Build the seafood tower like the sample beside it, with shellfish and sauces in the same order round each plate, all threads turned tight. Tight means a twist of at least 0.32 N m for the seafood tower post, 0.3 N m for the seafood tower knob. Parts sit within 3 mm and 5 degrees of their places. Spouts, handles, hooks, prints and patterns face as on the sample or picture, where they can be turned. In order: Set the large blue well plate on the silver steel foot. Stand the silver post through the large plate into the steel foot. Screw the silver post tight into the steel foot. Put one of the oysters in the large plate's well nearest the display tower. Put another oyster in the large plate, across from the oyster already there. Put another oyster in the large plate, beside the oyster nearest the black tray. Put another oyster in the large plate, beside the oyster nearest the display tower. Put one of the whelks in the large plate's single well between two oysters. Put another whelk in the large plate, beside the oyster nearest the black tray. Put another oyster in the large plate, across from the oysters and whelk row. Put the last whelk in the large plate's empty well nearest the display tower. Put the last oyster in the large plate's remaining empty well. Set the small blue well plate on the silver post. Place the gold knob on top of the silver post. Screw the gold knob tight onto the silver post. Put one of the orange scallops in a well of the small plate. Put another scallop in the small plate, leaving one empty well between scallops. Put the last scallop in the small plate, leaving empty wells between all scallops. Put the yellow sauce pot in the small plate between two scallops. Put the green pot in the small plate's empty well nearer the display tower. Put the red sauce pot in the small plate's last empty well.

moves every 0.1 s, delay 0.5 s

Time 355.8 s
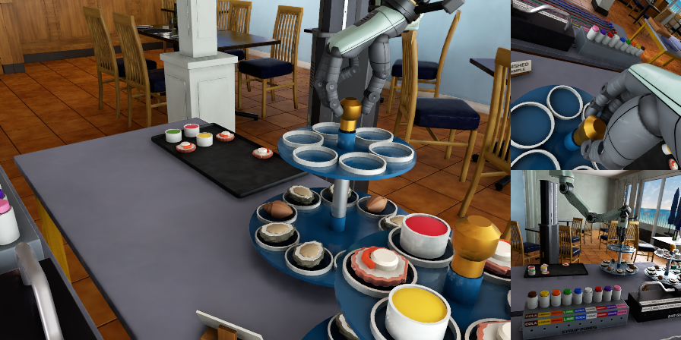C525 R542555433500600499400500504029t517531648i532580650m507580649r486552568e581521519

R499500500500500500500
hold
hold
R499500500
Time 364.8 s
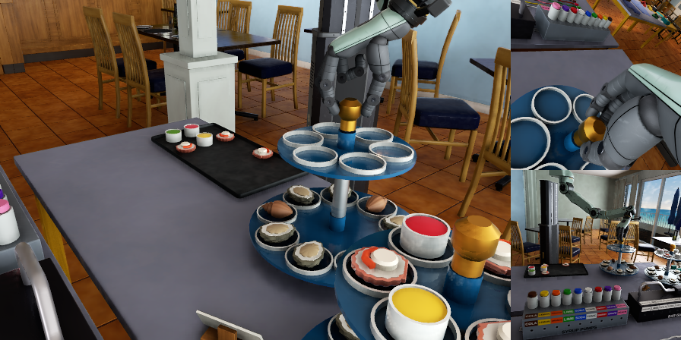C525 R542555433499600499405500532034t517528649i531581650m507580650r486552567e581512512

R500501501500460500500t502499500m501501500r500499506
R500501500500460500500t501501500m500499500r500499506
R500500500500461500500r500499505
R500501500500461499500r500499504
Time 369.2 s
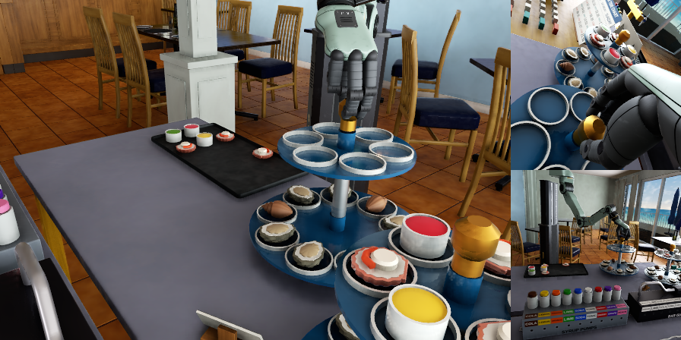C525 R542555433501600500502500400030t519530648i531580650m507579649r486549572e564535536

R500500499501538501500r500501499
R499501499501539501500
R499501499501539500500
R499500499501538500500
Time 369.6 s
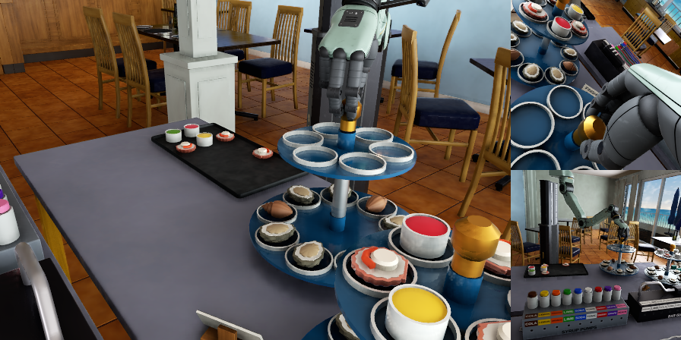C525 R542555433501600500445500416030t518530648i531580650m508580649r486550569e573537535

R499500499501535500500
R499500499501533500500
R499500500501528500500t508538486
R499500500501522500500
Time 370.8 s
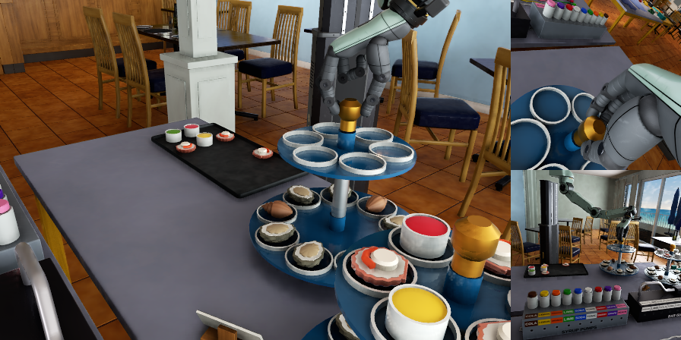C525 R542555433499600499407500536030t517530648i531580650m508579649r486552568e581510511

R499500499501497499500t503516496i499492498m500493497
R499500499501496500500t499500500i499500500m501500500
R499500500501495500500t500499500i500501500m501501500
R499501499501493499500m500501500
R500501499501490500500t500501500i500501500m500501500
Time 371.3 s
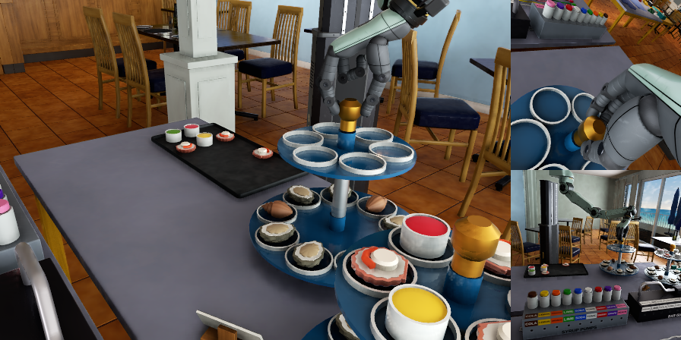C525 R542555433499600499407500537030t517530648i531580650m508579649r486552568e581510512

R500500500501482500500t500500499i500502500m500502500
R500501501500473500500t500496500i500506500m500506500r500499502
R500501501500467500500t501496500m500508500r500498506
R500500501500463500500m500505500r500497508
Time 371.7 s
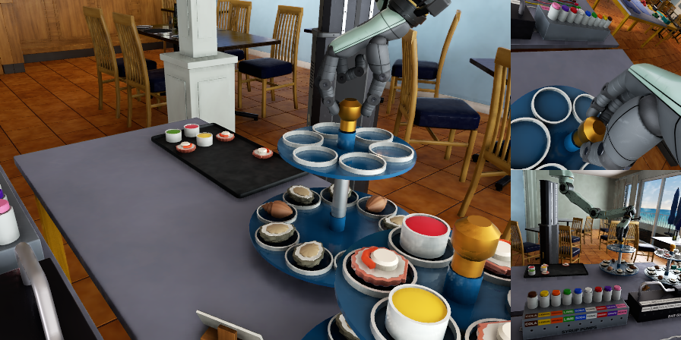C525 R541555433499600499405500532034t517527649i530581650m508580650r486552568e581512513

R500500500500461500500t502500500m500501500r500498508
R500501500500460500500t501501500r500499506
R500500500500460500500
R500500500500461499500t500501500r500500502
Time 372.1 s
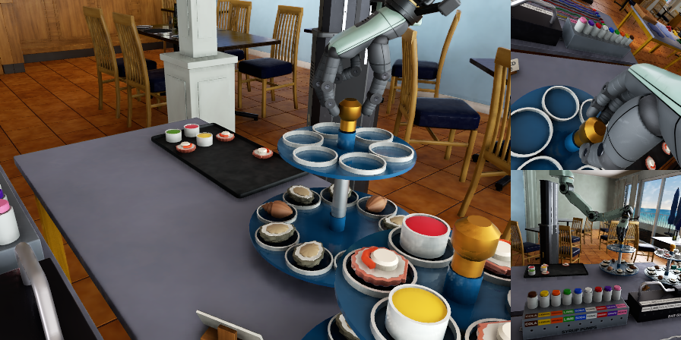C525 R541556433500600500400500505038t518526648i531583650m508583650r486551568e581521519

R500501500500462499500
R500501500500462499500
R500500500500462499500
R500500500499462499500
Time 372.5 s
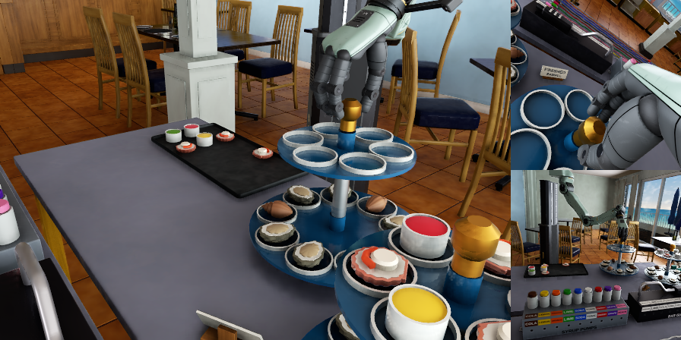C525 R541556433499600500415500448044t519524648i531587650m508588650r487548577e578533530

R500500500500462499500
R499500500500463499500
R500500500500462498500
R500500500501461498500
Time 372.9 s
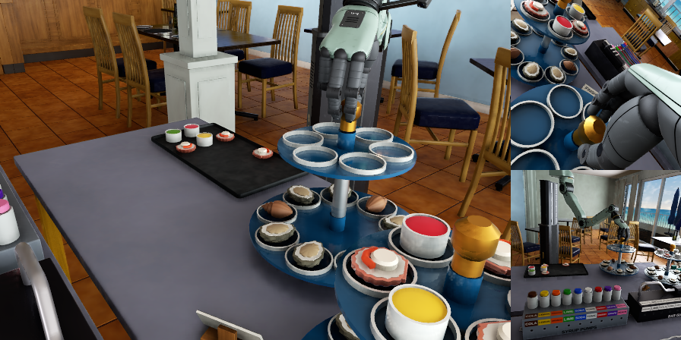C525 R542556433499600501459500409044t519524648i531587650m508588650r486548579e571537536

R500500500501461499500
R500500500501464499500
R501499500501469499500
R500499501500473499500
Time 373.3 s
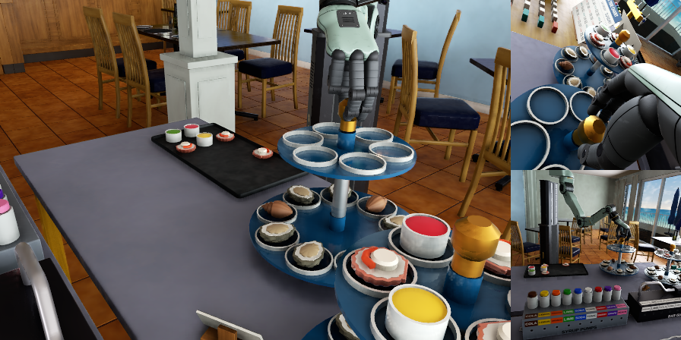C525 R541555433498600499516500401044t519524648i531587650m508588650r486548579e563533535

R500499501500475500500
R500499500500478500500
R500499499500481500500
R500500500501485500500
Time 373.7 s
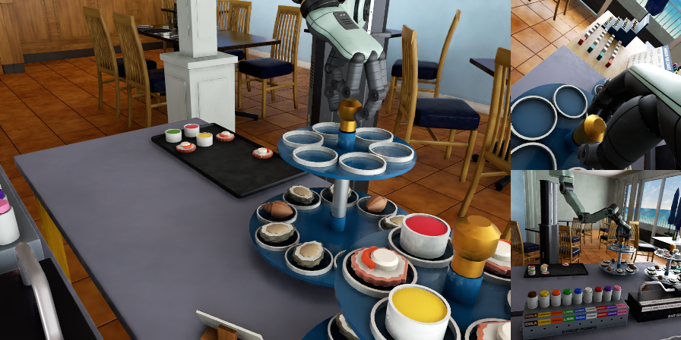C525 R542556433499600500563500423044t519524648i531587650m508588650r486548579e554521526

R501499500501492500500
hold
R500500501
R500500501500500500500
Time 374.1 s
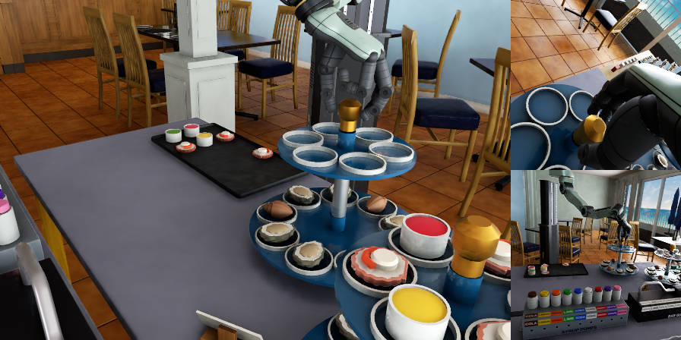C525 R542556433500600499591500459044t519524648i531587650m508588650r486548579e549506518

Rt500502500i500498500m500498500
R500500500500502500500t500504500i500495500m500495500
R500500500500504500500t500504500
R500500500500505500500t500504500i500495500m500495500
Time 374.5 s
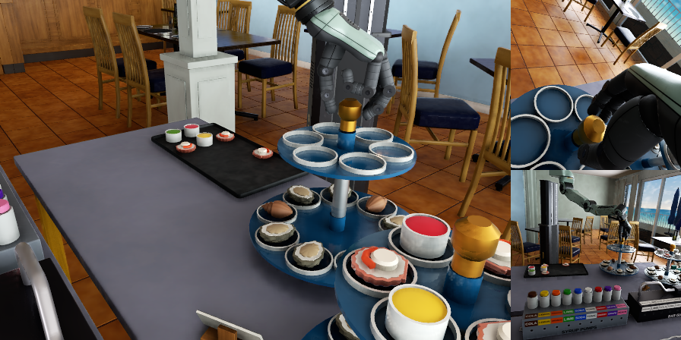C525 R542555433500600500596500472044t519524648i531587650m508588650r486548579e548496514

R500499500500508500500t500504500i500495500m500495500
R500500500500514500500t500499500i500499500m500495500
R500500500499519500500t501508499i499495499m500496499
R499500500499524500500t503524494i498489497m500490496r500500497
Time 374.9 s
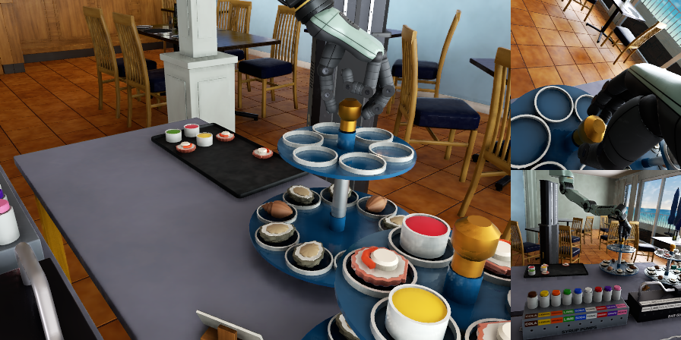C525 R542555433500600500596500472042t519525648i531586650m508587650r486548579e548498514

R499500500500527500500t504537487i498482494m499484493r500500496
R500500500500529500500t505538486i498481494m499483492
R500500500500534500500t505538486i497479493m499481492r500500497
R500500500500537500500r500500497
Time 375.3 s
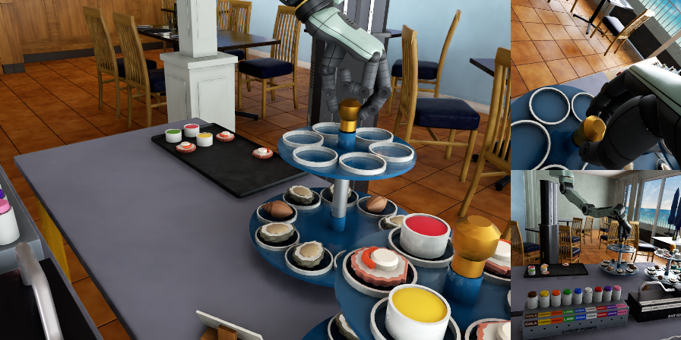C525 R542555433500600500591500458034t519528649i531581650m508581650r486548579e549506518

R500500499500538500500r500500497
R500500499500539500500r500501497
R500500499500539501500r500501497
R500500499500538501500
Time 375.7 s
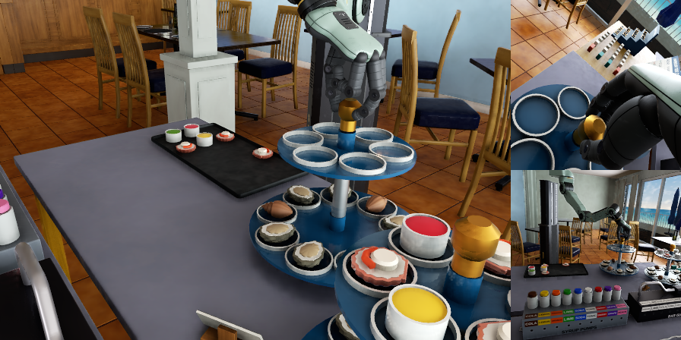C525 R542556433500600500567500425030t519531648i531580650m508580649r487548576e554521527

R500500499500538500500m500482493r500501497
R500500499500539500500
R500500499500539501500
R500500499500539501500r500502499
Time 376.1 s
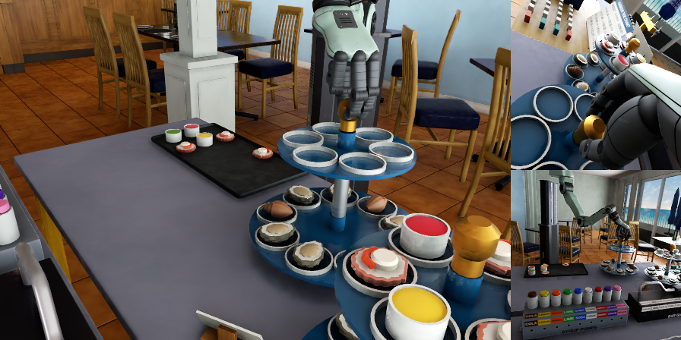C525 R542556433501600500514500401030t519531648i531580650m508580649r487549572e562533535

R500500499500538501500
R499500499501538501500
R499500499501539500500
R499500499501539500500
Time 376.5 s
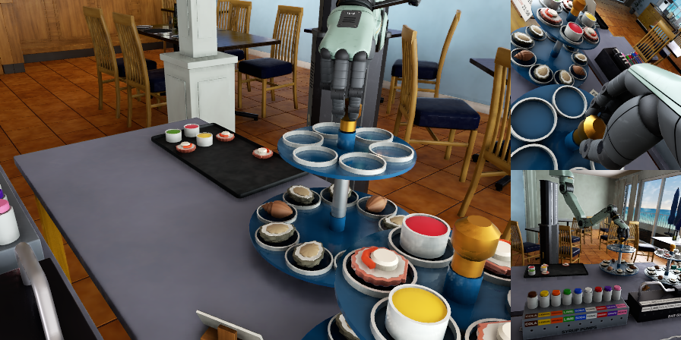C525 R542556433501600500456500410030t519531648i531580650m508580650r486550569e571537536

R499500499501537500500
R499500499501535500500
R499500499501532500500
R499500499501527500500
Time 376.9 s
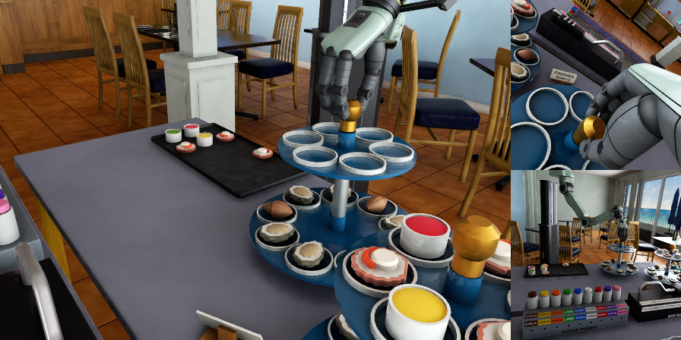C525 R542556433500600499413500451030t519531648i531580650m508580650r486552568e578533530

R499500500501521500500
R499500500501511500500
hold
hold
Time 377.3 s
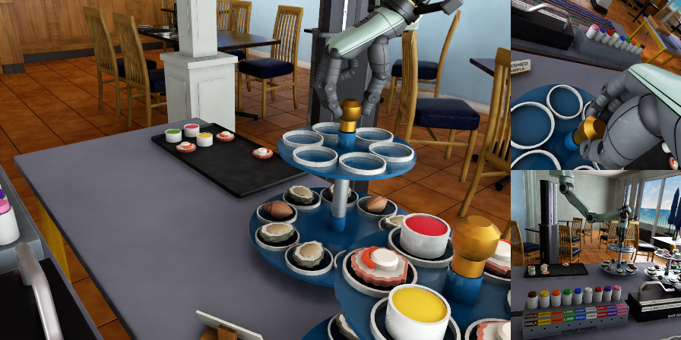C525 R542556433500600499400500506030t518530648i531580650m508580650r486552568e581521519

R499500500500500500500
hold
Rt508539486
hold
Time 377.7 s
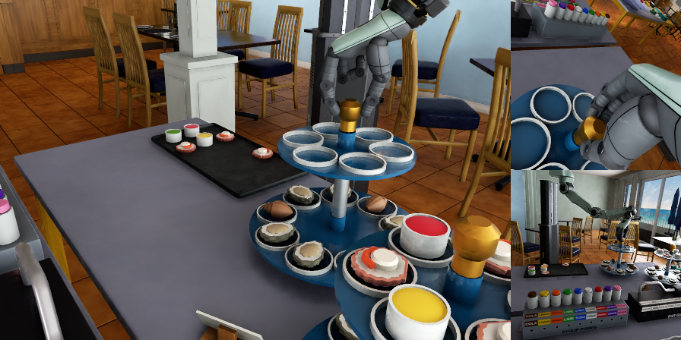C525 R542556433500600499407500536030t518531648i531580650m508580650r486552568e581510511

Rt506532490i498484495m499485494
R499500500501499500500t502512497i499494498m500494498
R498500499501498500500t499500500i499500500m500501500
R498500499501496499500t499500500i500501500
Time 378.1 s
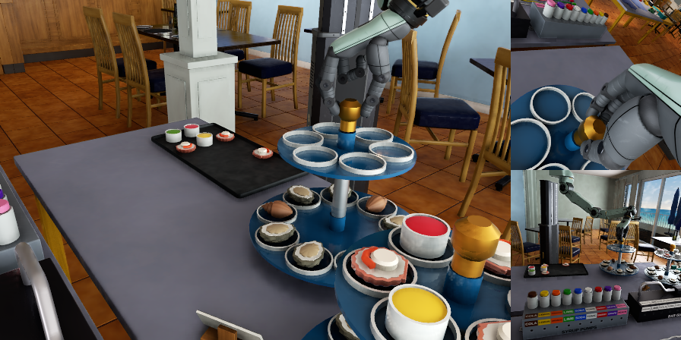C525 R542556433499600499407500537030t518531648i531580650m508580650r486552568e581510512

R499500500501495499500t500500499i500501500m500501500
R500501500501493500500t501501500i500501500m500501500
R500501500501491500500t501499500i500503500m500503500
R500500500500483500500t501496500i500506500m500507500r500499503
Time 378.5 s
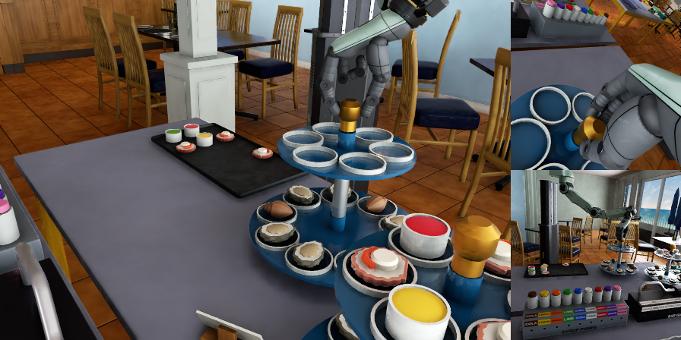C525 R542556433499600499407500536031t519530649i531580650m508580650r486552568e581510512

R500500501500474500500r500497507
R500501501500467500500t501498500r500497508
R500500500500463500500t501500500m500501500r500498507
R500500500500461500500t501501500r500499505
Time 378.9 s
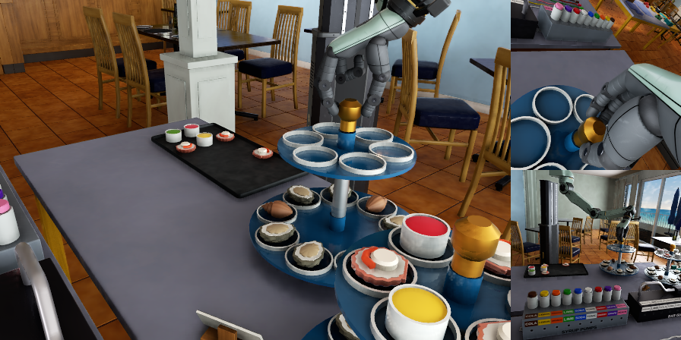C525 R541556433500600500404500529035t518527648i531581650m508581650r486552568e581513513

R500501500500460500500m500499500
R500501500500460500500t500501500r500500502
R500500500500461500500
R500500500500462499500
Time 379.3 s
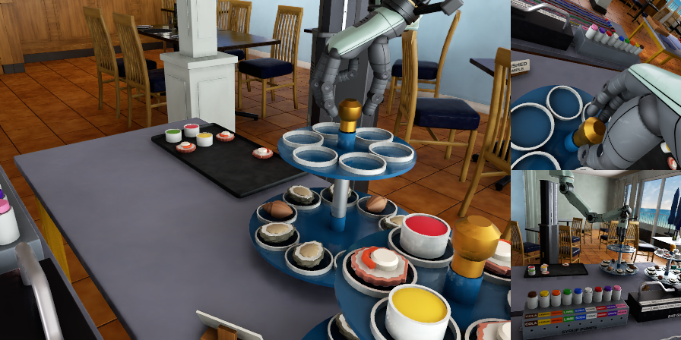C525 R541556433500600500400500492045t519523649i531587650m508588650r487549574e581524521

R500501500500463499500
R500501500500462499500
R500500500500462499500
R500500500500462499500
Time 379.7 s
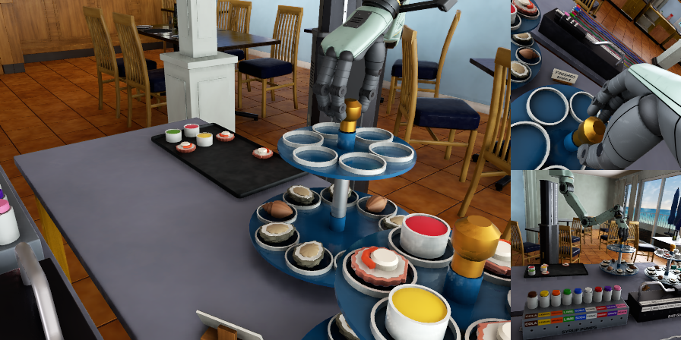C525 R541556433499600500423500436044t519524649i531587650m508587650r487548579e577535532

R500500500500462498500
R500500500500462498500
R500500500500461499500
R500500500501460499500
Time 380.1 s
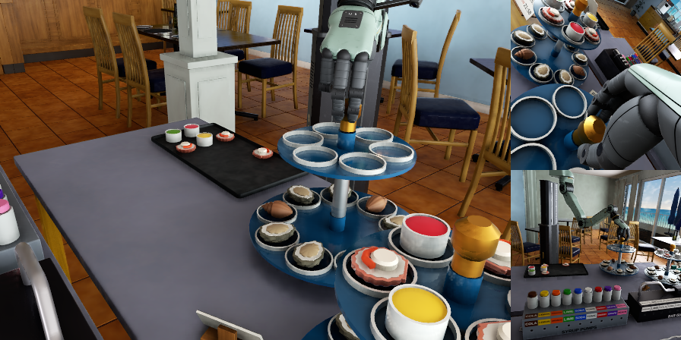C525 R542556433499600501471500404043t519525649i531587650m508587650r487548579e569537536

R500499500501464499500
R501499500501469499500
R500500500501473499500
R500499501500474499500
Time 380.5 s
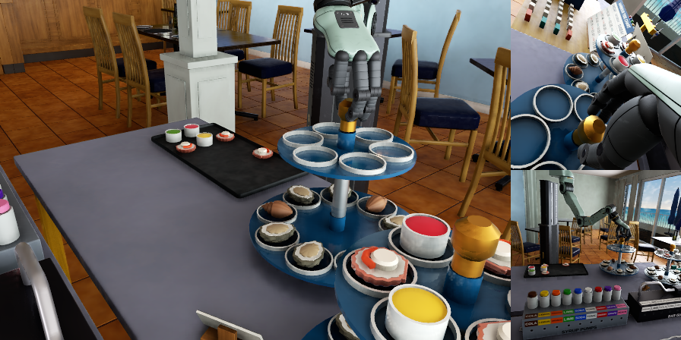C525 R542556433499600500529500404043t519525649i531587650m508587650r487548579e560531533

R500499501500477500500
R500499500500481500500
R500499500500484500500
R500499500500491500500
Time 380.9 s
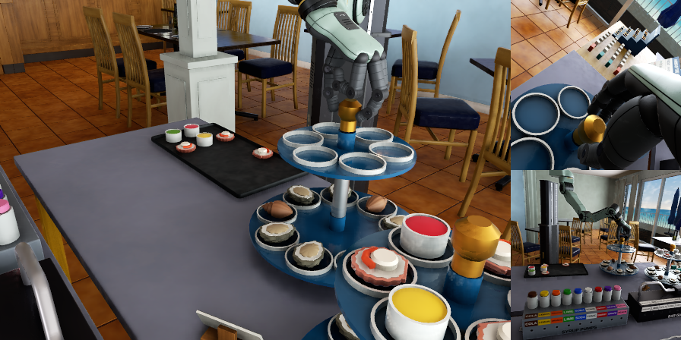C525 R542556433499600500575500434043t519525649i531587650m508587650r487548579e553518524

hold
hold
R501500500500502500500t500502500i500498500m500498500
R501500500500503500500t500505500i500495500m500495500
